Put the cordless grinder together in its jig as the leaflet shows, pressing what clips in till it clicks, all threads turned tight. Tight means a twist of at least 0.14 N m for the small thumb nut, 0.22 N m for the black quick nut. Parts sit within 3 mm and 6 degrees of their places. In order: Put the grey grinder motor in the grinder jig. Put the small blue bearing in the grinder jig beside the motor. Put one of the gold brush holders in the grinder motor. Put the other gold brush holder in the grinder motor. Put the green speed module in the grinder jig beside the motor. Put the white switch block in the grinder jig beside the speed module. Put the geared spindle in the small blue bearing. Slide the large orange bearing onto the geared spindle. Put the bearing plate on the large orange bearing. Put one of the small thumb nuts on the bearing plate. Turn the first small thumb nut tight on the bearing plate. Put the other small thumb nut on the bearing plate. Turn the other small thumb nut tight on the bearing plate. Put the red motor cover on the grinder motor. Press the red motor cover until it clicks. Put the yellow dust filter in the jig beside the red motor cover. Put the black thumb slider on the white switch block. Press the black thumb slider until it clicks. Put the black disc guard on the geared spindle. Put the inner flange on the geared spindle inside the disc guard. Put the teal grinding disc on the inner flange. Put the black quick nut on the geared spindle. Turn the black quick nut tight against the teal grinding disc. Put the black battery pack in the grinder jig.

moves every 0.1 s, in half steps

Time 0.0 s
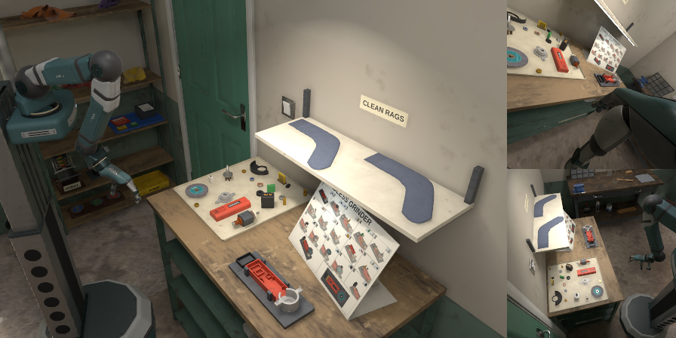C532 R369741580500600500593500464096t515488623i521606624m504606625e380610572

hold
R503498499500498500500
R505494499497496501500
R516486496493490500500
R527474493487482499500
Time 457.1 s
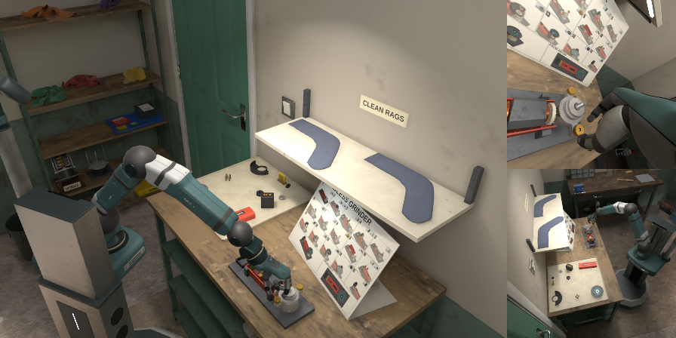C532 R509760476497599487598500479016t515525624i515568626m507544574e410664515

R500490500
hold
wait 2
Ri500502500m500500501
Rt500492502i500511502m499500510
Rt500478502i502522502m498514535
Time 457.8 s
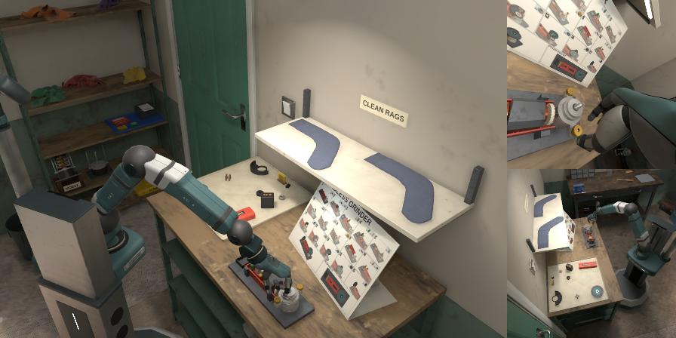C532 R509758476497599487598500479023t515521626i515575627m506543580e410664515

Rt500468499i502528499m497537547
Rt501471497i502526497m498558539
Ri505517497m500544518
Rm500530502
Rt500497499m500513499
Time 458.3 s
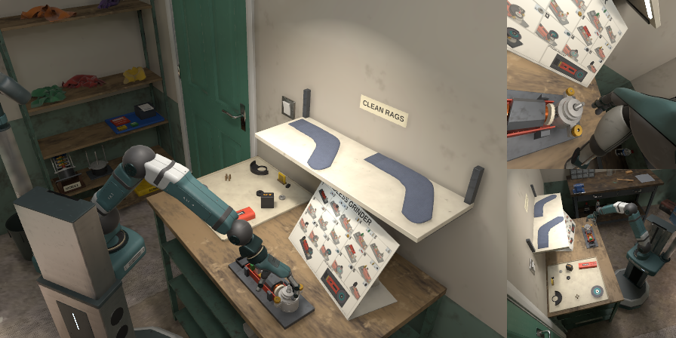C532 R509758476497599487598500479096t516489623i521606624m504602626e410664515

Rm500507499
hold
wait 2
R500492500
R499482502
R496460502497494505500
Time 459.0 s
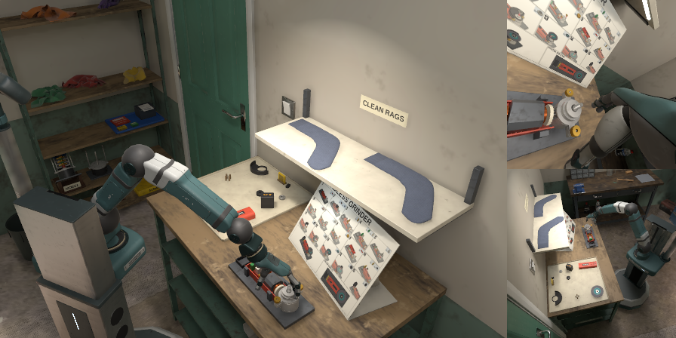C532 R509757476497599487598500479096t515488623i522606624m504606625e409663515

R492442505492484509500
R482444510481464519500
R473462514472444527500
R466480517466430533500
R461494518467424536500
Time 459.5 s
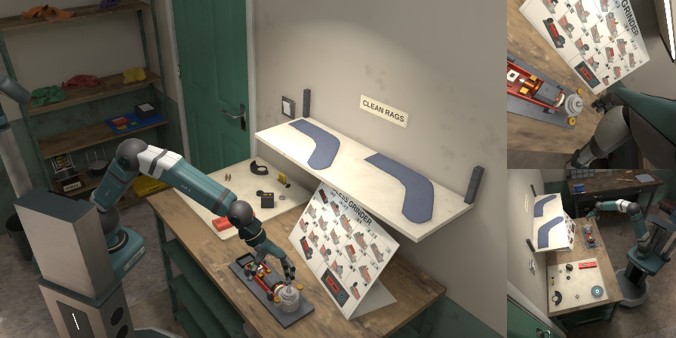C532 R503746478488592462596521519096t515488623i522606624m504606625e405660518

R458502519469420535500
R460504516470418533500
R468502511473416533500
R477502507476416532500
R496502500479414531500
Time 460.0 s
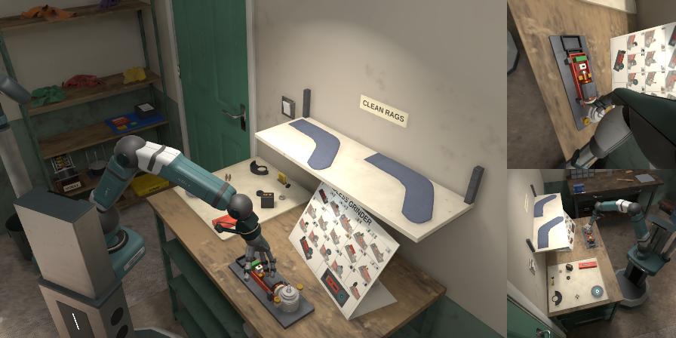C532 R495746481502577436551554567096t515488623i522606624m504606625e404659521

R513502489481412531500
R532502478484412530500
R546502470487412529500
R557500464491410527500
R561500462494410525500
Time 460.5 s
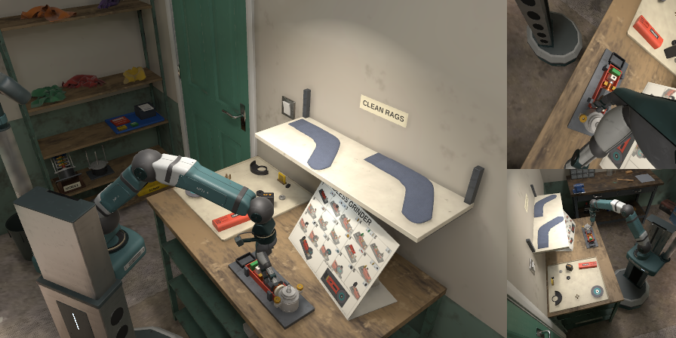C532 R507746474533574441477567571096t515488623i522606624m504606625e416668516

R561502462498414522500
R557508464502420520500
R542522474502440515500
R524534484502464508500
R511530493501484503500
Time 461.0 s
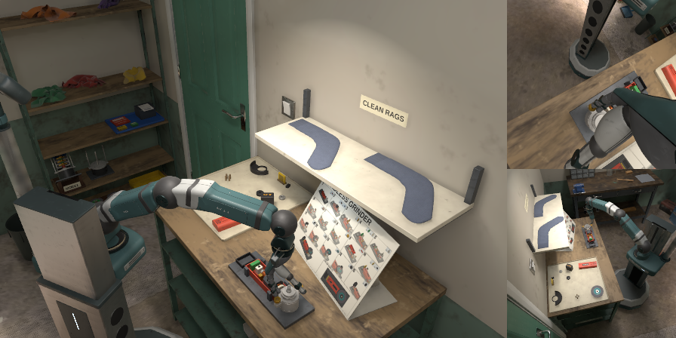C532 R518751469547580464436560548096t515488623i522606624m504606625e430687509

R504520498
hold
hold
hold
hold
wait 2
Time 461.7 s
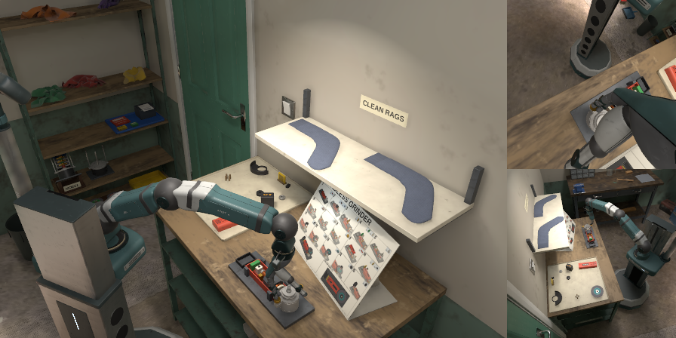C532 R518753468548580464435560548096t515488623i522606624m504606625e431688509

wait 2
R502510501
R503518502499498497500
R503518502
R498512499500506500500
R490512489500546500500
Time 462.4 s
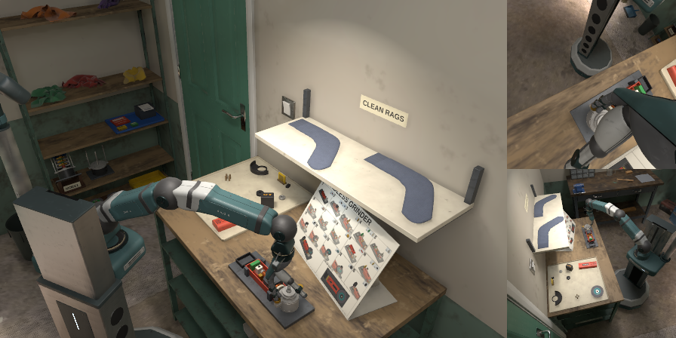C532 R518755469548580464436560548096t515488623i522605624m504604625e431688509

R481510481500590500500m500503500
R472510481498616499500i499502499
R467510485498622499500i499503499m500505500
R464510490498622499500
R464510497500622500500i500504498m501506500
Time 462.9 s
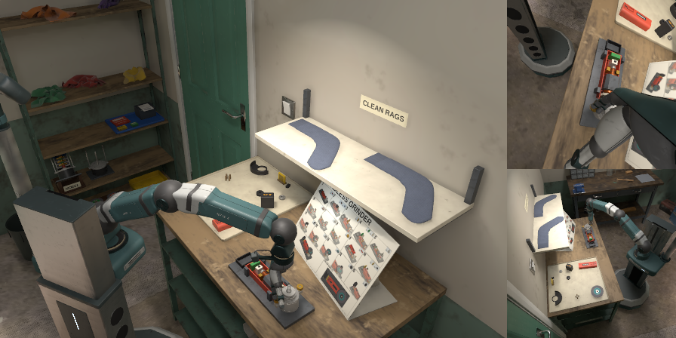C532 R510755465507580440491560579096t515488623i521604625m503603625e431689507

R464510506500622500500i500504498m501507500
R466510514500622500500
R469510521500620500500i500503499m501507500
R476510525502618501500i500502499m501508500
R482510529502618501500
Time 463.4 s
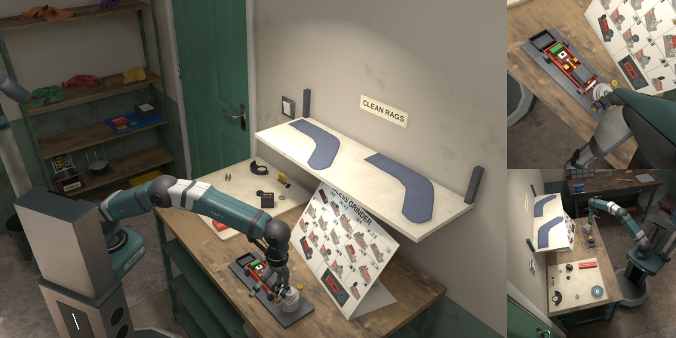C532 R500755470449580469570559540096t515488623i521605624m504605625e427684507

R486510534501618503500
R494512536502618504500m500508500
R503512537502618504500
R511512535502616504500
R515512533502616504500m501509499
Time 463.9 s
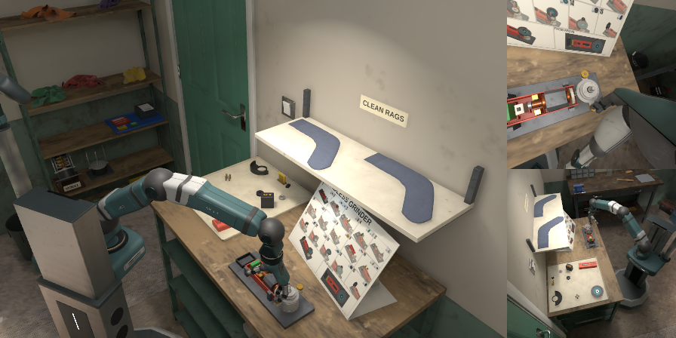C532 R500755481449581528572558462096t515488623i521602625m504604626e424679509

R520512529502614504500
R525512524502614504500
R532512517502614504500m501510498
R535512512502614504500
R536514503502614504500
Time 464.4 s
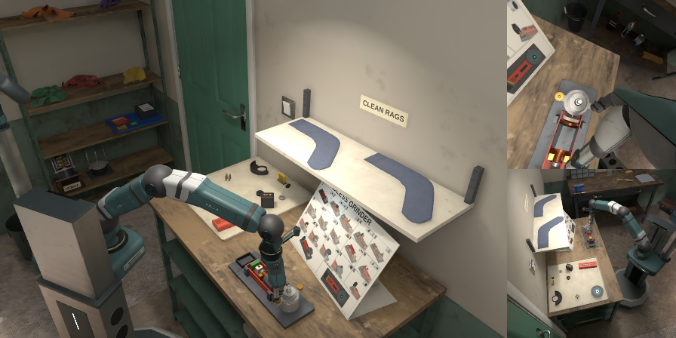C532 R509755487497580559507560420096t515488623i521602625m504606625e424678511

R534514497502616504500
R534514490501616503500
R531514484502616501500
R526514476500616500500
R522514471500618500500
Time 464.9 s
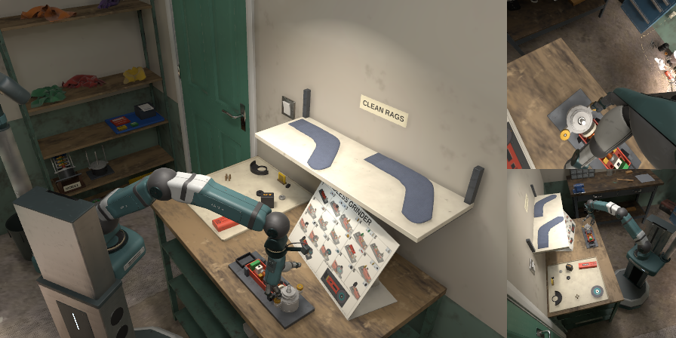C532 R517755483545580541442560446096t515488623i521602625m505606625e427682511

R516514465500618500500
R511514467500612500500m499509499
R506512475498574499500
R505512489499530497500
R505512496499506497500
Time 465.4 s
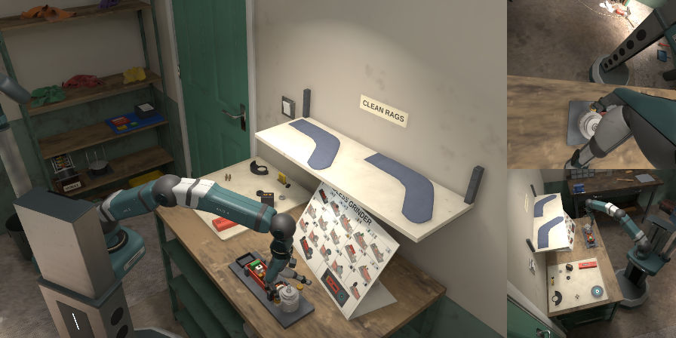C532 R520755474559580495420559507096t515488623i521602625m504606625e430687510

Rm500509499
hold
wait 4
R504504498
R503494502499492497500
R502494515499454497500
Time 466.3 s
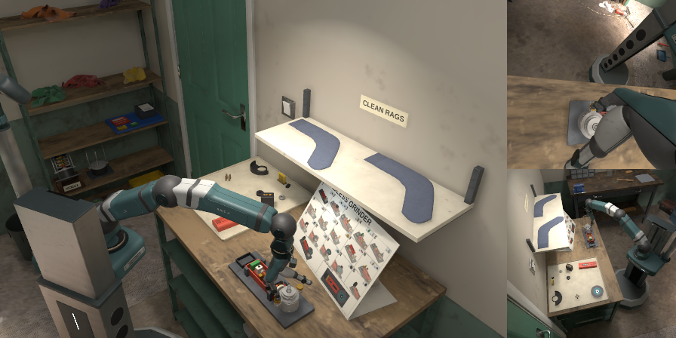C532 R520754474559581495420559507096t515488623i521602625m504608626e430687510

R498494527499412497500
R489498533499388497500m500503499
R486500531499384497500m500501499
R479500527500384500500m500498500
R474500524500384500500m500498500
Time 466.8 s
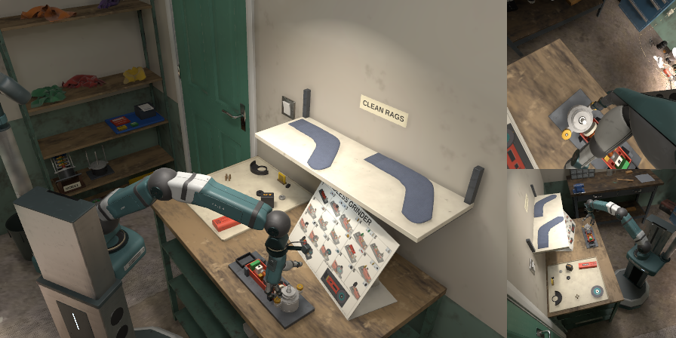C532 R517754484541580544446560441096t515488623i521602625m504613624e426681511

R468500518500386500500m500495501
R467498513500386500500m500495501
R465500504500386500500m500496501
R466500498500386500500
R466500491500386500500
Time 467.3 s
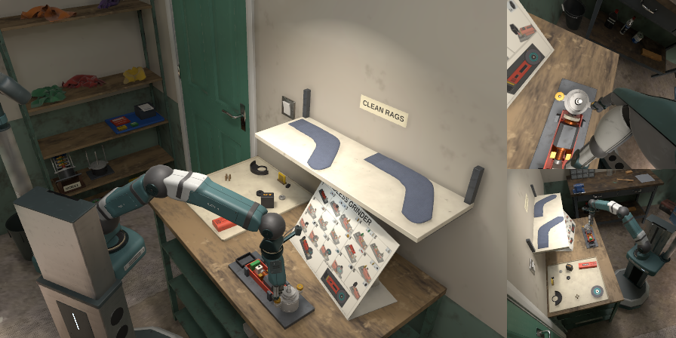C532 R507754487485580558520560423096t515487623i521602625m504607626e424678510

R469498486500386500500
R474500477500386500500
R477500472500386500500
R482502468500386500500
R487500467500384500500
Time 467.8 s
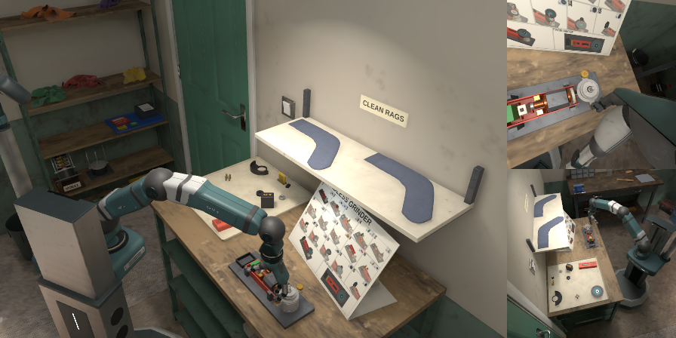C532 R499754480443580519576560475096t515488623i521602625m504607626e424680508

R497500466500384500500
R505500465500384500500
R511502467500384500500
R517500468500382500500
R524500472500380500500
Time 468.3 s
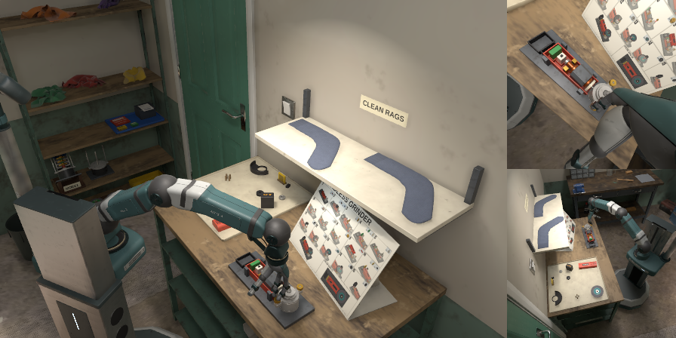C532 R500754469455580461561560552096t515488623i521602625m504607626e428685507

R530500478500380500500
R534500486500380500500
R536500491500380500500
R537500501500380500500
R535500507500380500500
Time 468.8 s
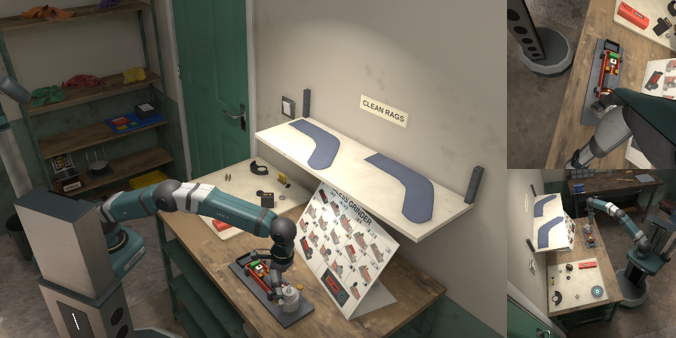C532 R510754464506580440493560579096t515488623i521602625m504607626e431689507

R533498515500380500500
R528500519500388500500
R518506516500428500500
R508512507500470500500
R502514501
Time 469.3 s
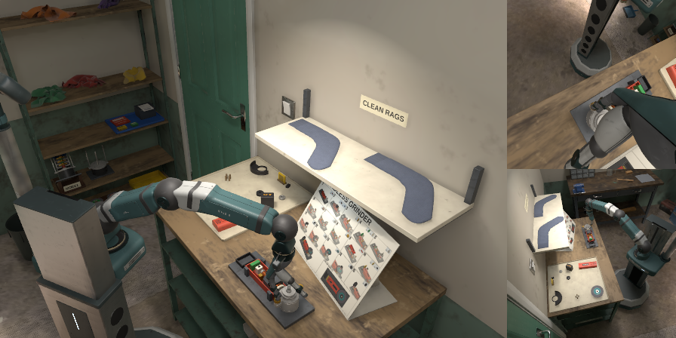C532 R518754469548580464436560547096t515488623i521602625m504607626e431689509

R499514497500508500500
R490512489500548500500m500501500
R480512479498590499500
R471510478498616499500m500504500
R466508482498622499500
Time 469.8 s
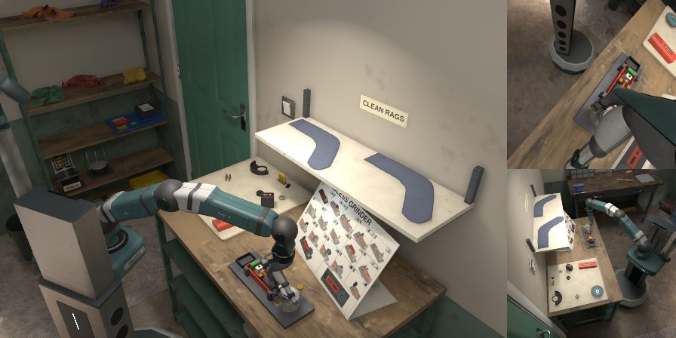C532 R515755466531580449458560568096t515488623i521602625m503603625e431690508

R464510490498624499500m501506500
R463510496498622499500m502506500
R464510506500622500500m502506500
R465510511500622500500m502507500
R470510519500622500500
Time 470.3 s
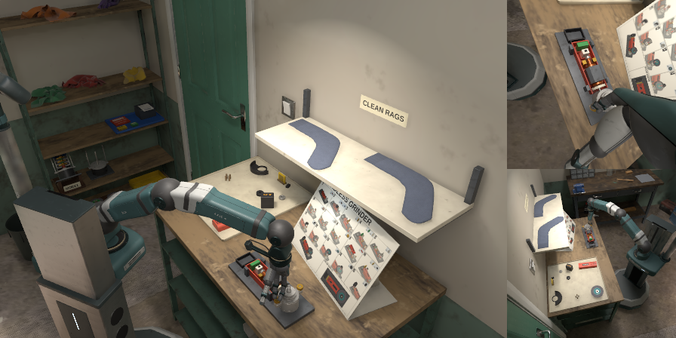C532 R503755467466580451547560565096t515488623i521602625m504604625e429687507

R473510526502620501500m502507500
R481512531501620503500m502507500
R486510534502620504500m501507499
R496510537502618504500
R502510539502616504500m501508499
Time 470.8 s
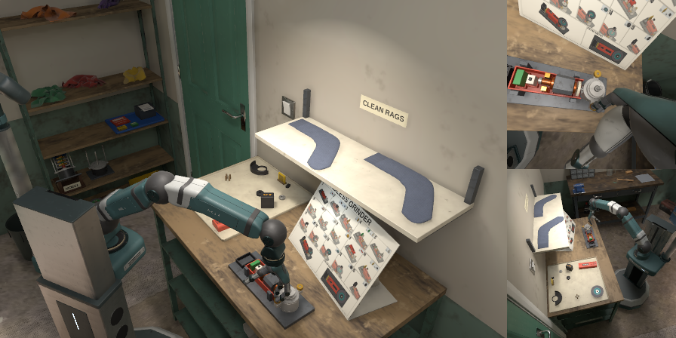C532 R498755476441581498581559501096t515488623i521602625m505605625e425681508

R510510537502616504500
R515510533502616504500
R523510528502616504500m502508499
R528512524502616504500
R532512517502616504500m502509499
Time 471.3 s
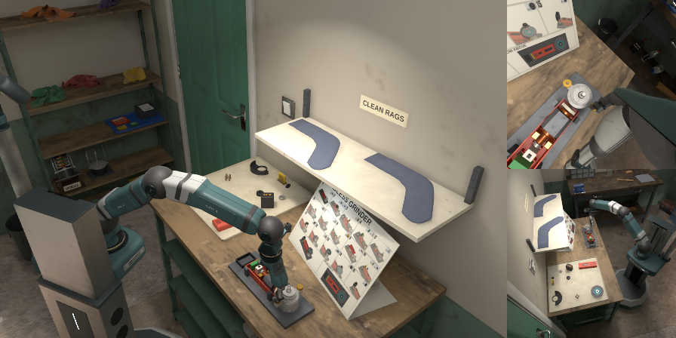C532 R504755485473581553538559429096t515488623i521602625m504605625e424678510

R535512512501614503500
R537512504501616503500
R537512497502616501500
R535512489502616501500
R532512482502616501500
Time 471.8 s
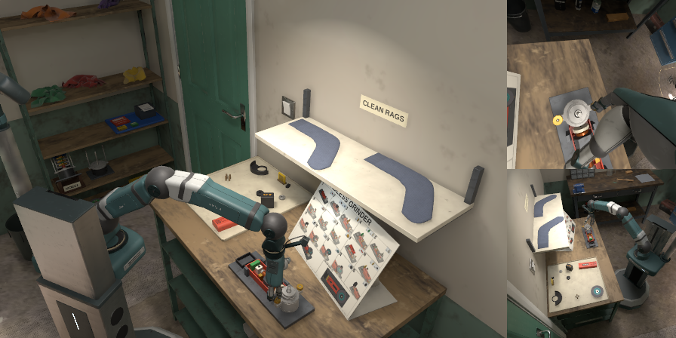C532 R514755486525580555468560427096t515488623i521602625m504606625e426680511

R527512474500618500500
R523514470500618500500
R516512465500620500500
R509512466500612500500
R506512475499574497500m501509499
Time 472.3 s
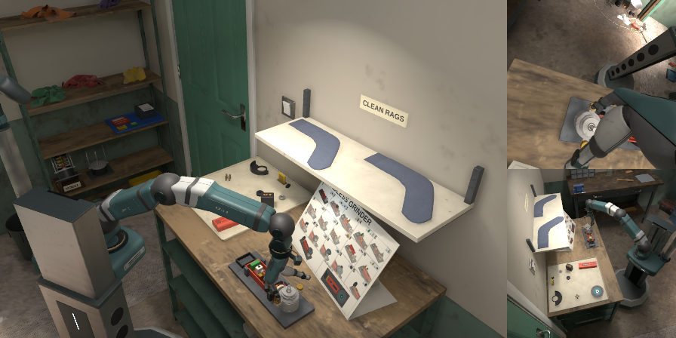C532 R520755476559581503420559497096t515488623i521602625m505606625e430686510

R503512488499532497500m500508499
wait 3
R504512498
hold
hold
R505502499499500497500
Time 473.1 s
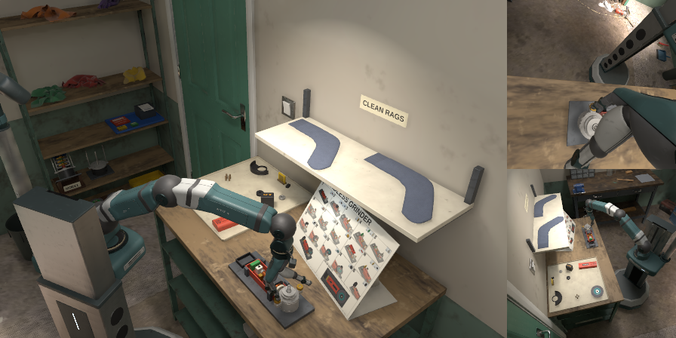C532 R520755475559581495420559508096t515488623i521602625m504606625e430687510

R504494500499492497500m500509499
R502492513499454497500
R496494526499412497500m500505499
R489498533499390497500
R485500533499384497500m500497500
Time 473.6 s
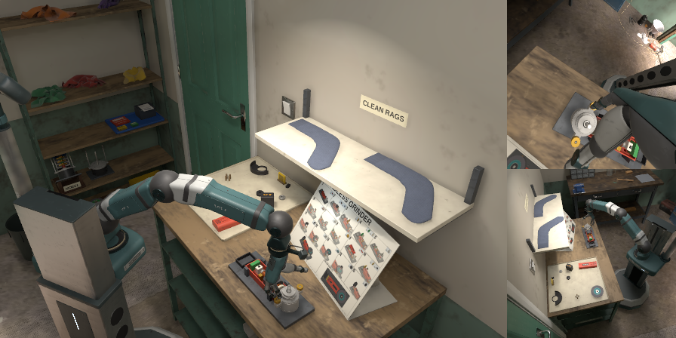C532 R520754480555580524427560468096t515488623i521602625m504614624e428683511

R478500529500384500500m500494501
R474500524500384500500m500493501
R471500517500386500500
R468498511500386500500m500498500
R465500504500386500500
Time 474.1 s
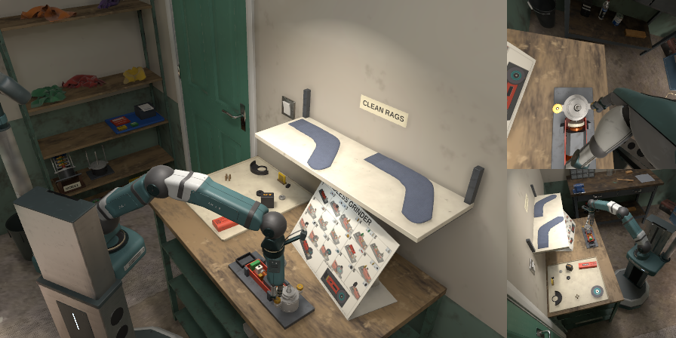C532 R510754487503580560496560420096t515487623i521602625m504606625e425679511

R465500500500386500500
R466500491500386500500
R468500483500386500500
R472500476500386500500
R478500475500386500500
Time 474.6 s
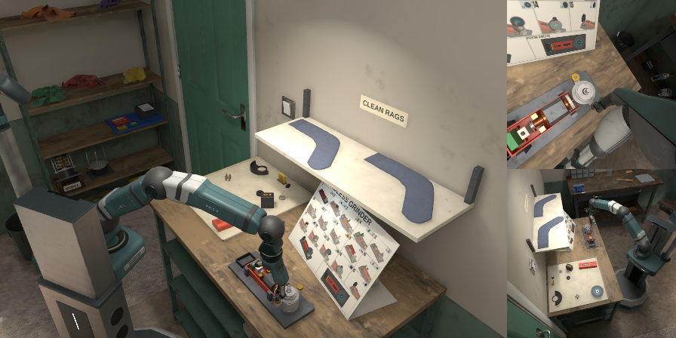C532 R500754483451580535565560454096t515488623i521602625m504606625e424679509

R483500471500386500500
R489500468500384500500
R497500463500384500500
R504500463500384500500
R512502465499382502500
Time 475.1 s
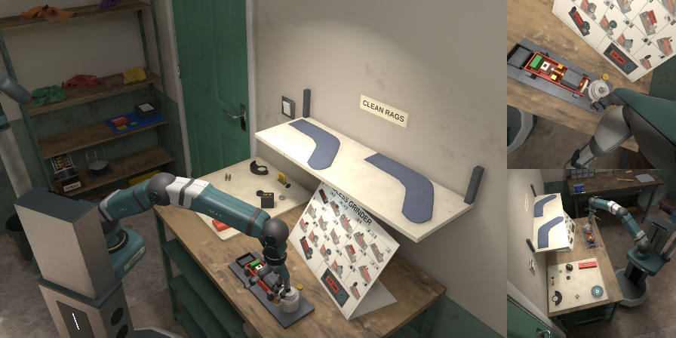C532 R499754472445580476574560531096t515488623i521602625m504606625e426683507

R517500468500382500500
R524500475500382500500
R529500480500382500500
R534500486500380500500
R536500491500380500500
